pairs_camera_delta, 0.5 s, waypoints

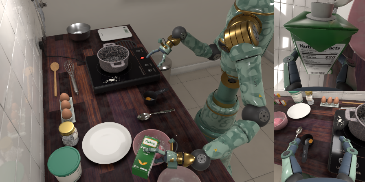R 77 -140 1020, -69 72 6, -55 -57 61, 76, tips 0 -44 96, 0 44 97. L 34 215 733, -99 -6 9, 3 68 73, 48, tips 0 28 96, 0 -31 97. Camera 773, 0 -73 -68

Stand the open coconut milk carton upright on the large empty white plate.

R: grip=-1 thumb thumb_x=+0 thumb_y=+0 thumb_z=+0 index index_x=+0 index_y=+0 index_z=+0 | L: position x=+1 y=+1 z=+2 rotation rx=+14.3 ry=+3.6 rz=-3.8 grip=-15 thumb thumb_x=+0 thumb_y=-23 thumb_z=-6 index index_x=+0 index_y=+35 index_z=-11
